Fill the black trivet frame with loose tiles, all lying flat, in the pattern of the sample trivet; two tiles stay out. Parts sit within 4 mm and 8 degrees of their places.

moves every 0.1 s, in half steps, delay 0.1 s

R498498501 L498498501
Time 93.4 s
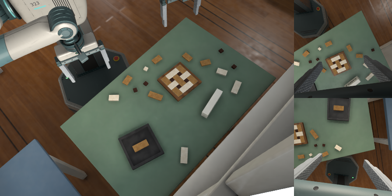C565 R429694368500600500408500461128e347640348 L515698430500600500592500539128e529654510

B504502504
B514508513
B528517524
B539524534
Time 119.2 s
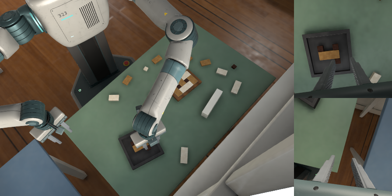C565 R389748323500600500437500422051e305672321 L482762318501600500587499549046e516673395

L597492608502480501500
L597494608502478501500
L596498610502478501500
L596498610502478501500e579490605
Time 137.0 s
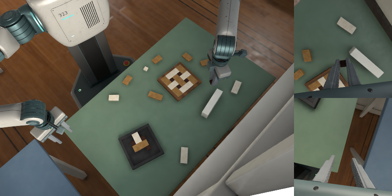C565 R389747323500600500437500422051e305672321 L550755384500600501522501402019e559669467

L389498402498548499500e470494384
L389498402498548501500e464498383
L391498403499548502500e457502379
L391498403500548500500e451504379
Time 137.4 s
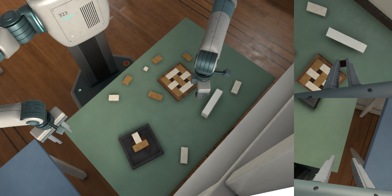C565 R389747323500600500437500422051e305672321 L533754368501600500495500400019e554668448

L391498403500548500500e444502381
L391498403498548499500e439506384
L391500403498548499500e432506386
L393498403498548501500
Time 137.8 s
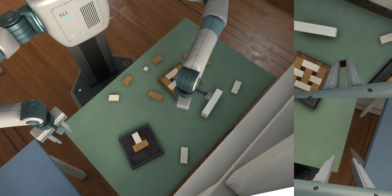C565 R389747323500600500437500422051e305672321 L515754352500600501468501405019e546668429

L391498403498548501500
L393498403498548501500
L391498403498548499500e406518395
L393500405498548499500e398514396
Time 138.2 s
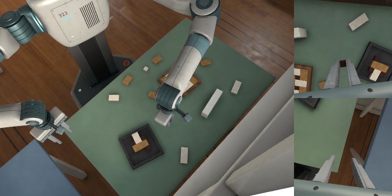C565 R389747323500600500437500422051e305672321 L498754336500600500444500417019e534670411

L393498405498548499500e390514400
L393506405498548499500e384522407
L395514404498548499500
L406528416498542499500
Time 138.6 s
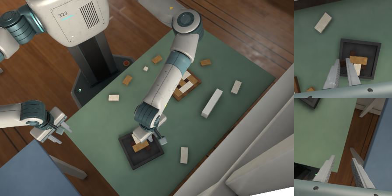C565 R389748323500600500437500422051e305672321 L481755320500600501424501435019e517672396

L426546434498534499500
L452552458498522499500
L477546480
L493532494
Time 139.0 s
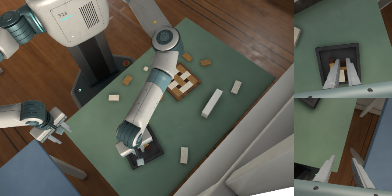C565 R389747323500600500437500422051e305672321 L467761308500600501412501453019e500679385

hold
hold
hold
hold
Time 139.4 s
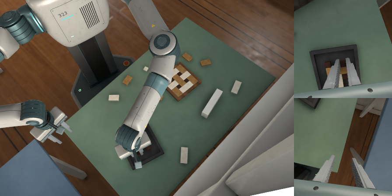C565 R389747323500600500437500422051e305672321 L466765307500600500411501454019e498682384

hold
hold
L501498504
L503498505
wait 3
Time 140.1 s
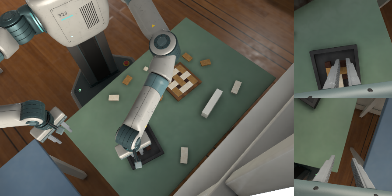C565 R389747323500600500437500422051e305672321 L466765307500600500411501454019e499682384

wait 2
L499500504
L499502504
L499506504
L501506504
L500504506
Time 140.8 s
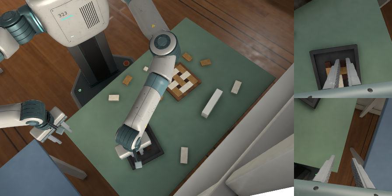C565 R389747323500600500437500422051e305672321 L466766307500600500411501454019e499682384

L500504506
L499504504
L499508504
L499510502
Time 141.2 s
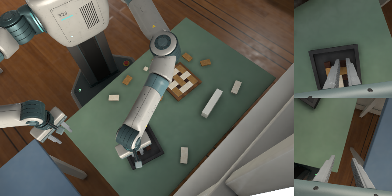C565 R389747323500600500437500422051e305672321 L466767307500600500411501454019e499683384

hold
L501504502
hold
hold
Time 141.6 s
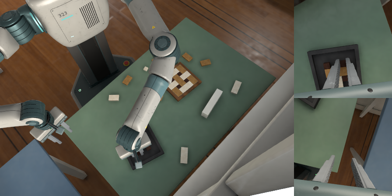C565 R389747323500600500437500422051e305672321 L466769307500600500411501454019e499684384

hold
L499498504500500500533
Le492494498
hold
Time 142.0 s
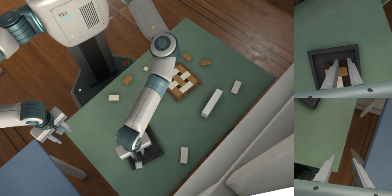C565 R389747323500600500437500422051e305672321 L466769307500600500411501454041e499684384

hold
L501496502
L501484502
L505466504
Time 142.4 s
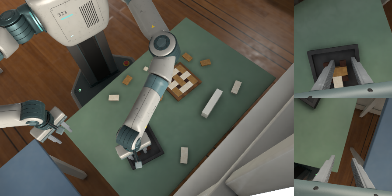C565 R389747323500600500437500422051e305671321 L466769307500600501411501454052e498683384

L521444515498498501500
L541432529499494502500
L572440553500490500500
L596454569500486500500e595466560
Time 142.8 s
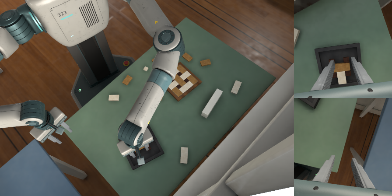C565 R389747323500600500437500422051e305671321 L470761310500600500412500453052e503679386

L612474579500484500500e604476571
L619486584500482500500e604482579
L618494586502482501500e597490581
L620496586502480501500e590490583
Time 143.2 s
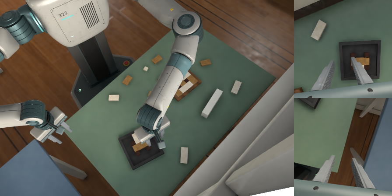C565 R389747323500600500437500422051e305672321 L490757323501600499417500444052e523673401

L621496584502482501500
L621498584502482501500
L621500584502482501500
L620498586500482500500e569498592
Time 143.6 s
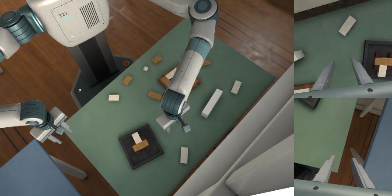C565 R389747323500600500437500422051e304672321 L509756336500600500424500436052e537672416

L620498586500482500500e564496594
L621498584500482500500e557496594
L621498584500480500500e552500593
L621498584502480501500e546506591
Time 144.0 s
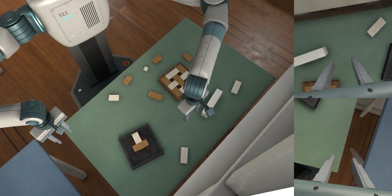C565 R389747323500600500437500422051e304672321 L526756348500600499430500429052e545671428

L621498584502482501500e540504589
L621498584500482500500e535506584
L621498584500482500500e531504584
L621498584500482500500
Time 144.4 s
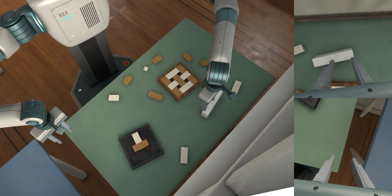C565 R389747323500600500437500422051e304672321 L546756361500600500437500422052e553672443

L619500584501482498500
L619502584501482498500
L619508584501482498500e515510561
L616518581500482500500
